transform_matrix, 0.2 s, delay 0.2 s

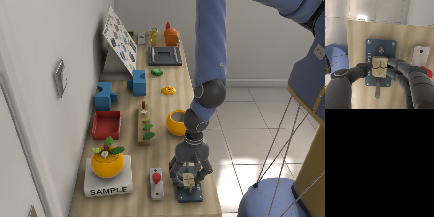R 711 184 38, 0 -1 -100, 99 -15 0, 35, tips 0 -29 176, 15 29 178, -15 28 178. Camera 968 844 858, -18 -78 -60, -98 21 3
matrix: 0.150 0.989 0.001 0.711 0.989 -0.150 -0.006 0.184 -0.005 0.002 -1.000 0.038; gripper: 0.035; thumb: 0.000 -0.029 0.176; index: 0.015 0.029 0.178; middle: -0.015 0.028 0.178

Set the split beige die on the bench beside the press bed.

matrix: 0.150 0.989 0.003 0.701 0.989 -0.150 -0.006 0.186 -0.006 0.004 -1.000 0.054; gripper: 0.020; thumb: 0.000 -0.016 0.172; index: 0.015 0.019 0.175; middle: -0.015 0.018 0.175
